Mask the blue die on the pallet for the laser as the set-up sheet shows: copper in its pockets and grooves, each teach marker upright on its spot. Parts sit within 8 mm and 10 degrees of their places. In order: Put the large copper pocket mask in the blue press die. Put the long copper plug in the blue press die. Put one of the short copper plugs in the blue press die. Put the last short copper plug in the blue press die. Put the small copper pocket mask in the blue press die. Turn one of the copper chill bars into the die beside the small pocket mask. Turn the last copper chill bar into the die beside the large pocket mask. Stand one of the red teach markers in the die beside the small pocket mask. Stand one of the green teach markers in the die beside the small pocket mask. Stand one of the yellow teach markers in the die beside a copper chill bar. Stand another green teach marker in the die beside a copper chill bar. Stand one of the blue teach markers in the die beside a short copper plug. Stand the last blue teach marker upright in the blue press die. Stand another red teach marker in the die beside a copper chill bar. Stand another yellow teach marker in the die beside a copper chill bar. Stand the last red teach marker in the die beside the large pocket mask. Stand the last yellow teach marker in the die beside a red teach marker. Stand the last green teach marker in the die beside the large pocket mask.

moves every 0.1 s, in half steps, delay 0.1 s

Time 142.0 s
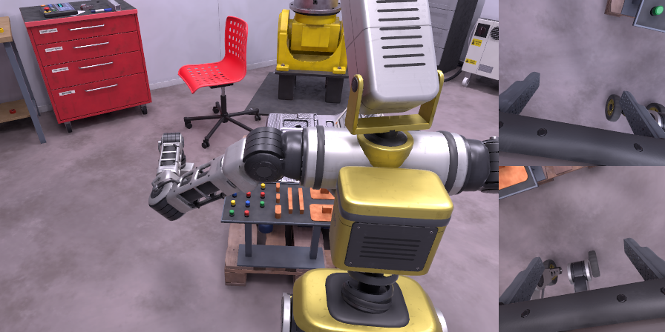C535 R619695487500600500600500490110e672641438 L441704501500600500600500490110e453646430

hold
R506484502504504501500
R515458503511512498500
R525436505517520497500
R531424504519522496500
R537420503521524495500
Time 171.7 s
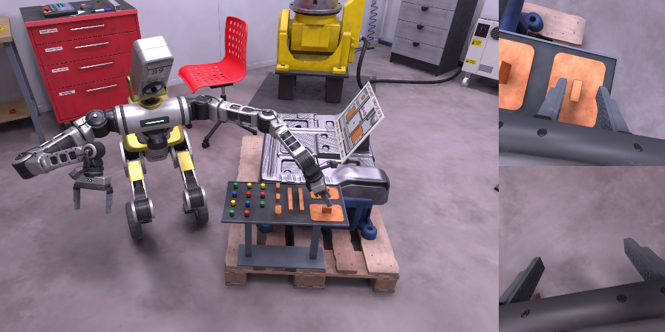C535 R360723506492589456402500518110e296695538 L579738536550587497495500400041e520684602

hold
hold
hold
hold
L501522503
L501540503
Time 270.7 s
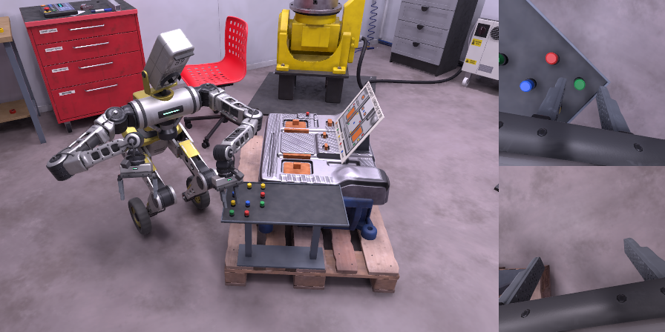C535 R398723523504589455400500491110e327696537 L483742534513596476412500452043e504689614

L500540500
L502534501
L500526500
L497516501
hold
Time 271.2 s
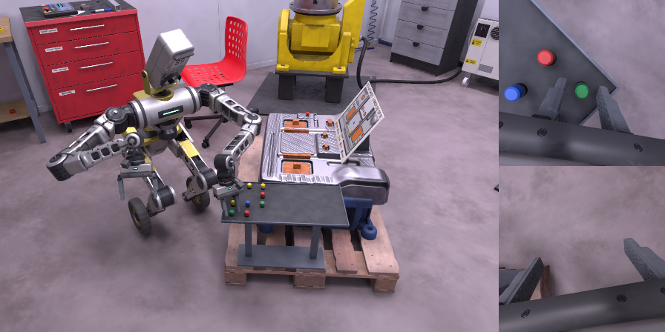C535 R398723523504589455400500491110e327696537 L483752534513596476412500452043e503695614

L500500500
L502500501500500500460
L502500501500500500460
L500500500500500500472
hold
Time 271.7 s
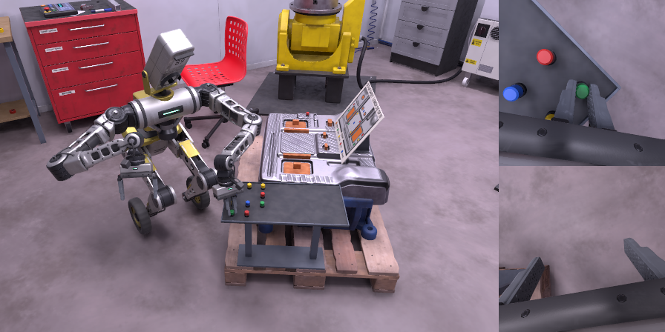C535 R398723523504589455400500491110e327696537 L483752534513596476412500452017e503695614

L500496500
L500482500
L501466498
L501456498e504472498
L500454500
L500470500
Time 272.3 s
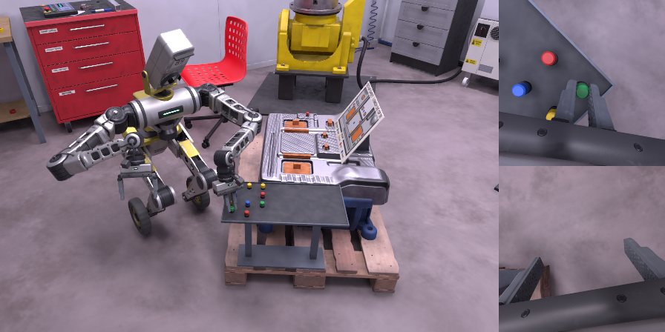C535 R398724523504589455400500491110e327696537 L483745534513596475412500452017e504691614

L500490500
hold
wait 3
L500502500
hold
hold
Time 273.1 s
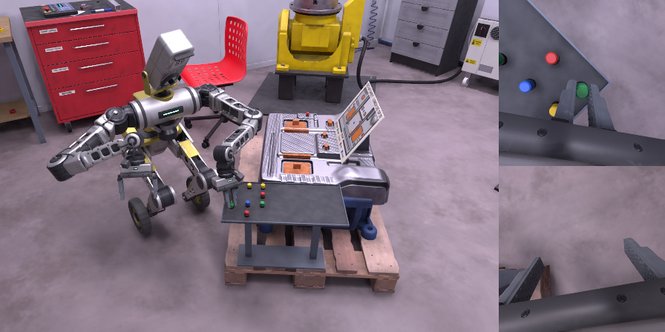C535 R398723523504589455400500491110e328697537 L483742534513596476412500452017e504689614

hold
L516492523500494500500
L532484549500488500500
L544488567500486500500
L549496577500484500500
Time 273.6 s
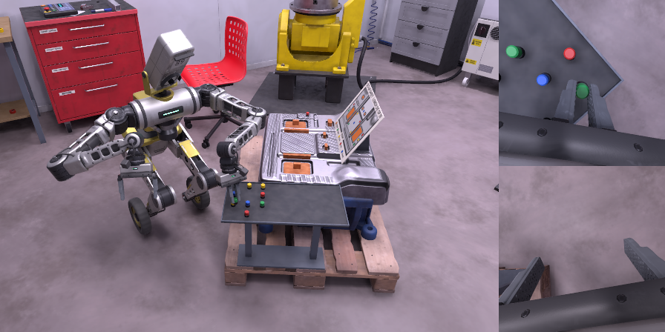C535 R398723523504589455400500491110e328697537 L488740541514596476415500447017e508689618

L554500588502480501500e551494578
L554500591502478501500
L555500593502480501500
L554502595502480501500
L554500595501480498500
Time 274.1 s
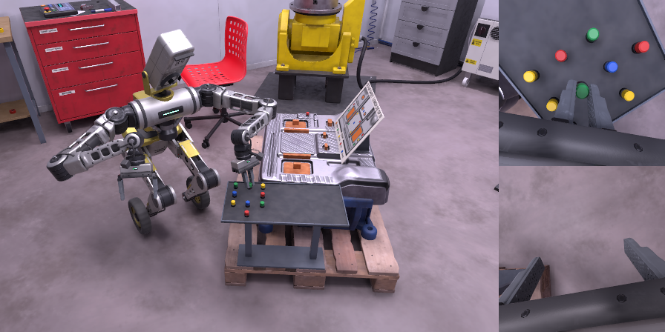C535 R398723523504589455400500491110e327697537 L503740566518596479426499432017e521689641

L554500595501480498500
L551502596502480501500
L551502596502480501500e505490598
L550500597502480501500e499486601
L547500598500480500500e490488602
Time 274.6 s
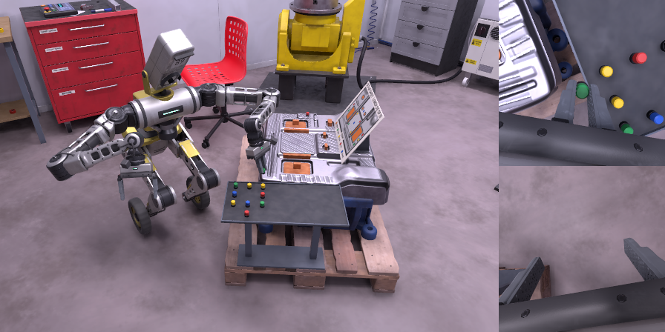C535 R398723523504589455400500491110e327696537 L517740592522596483441500420017e526688668

L547500598500480500500
L547498598502480501500
L544502598503480499500
L543502600501480498500
L543500600500480500500
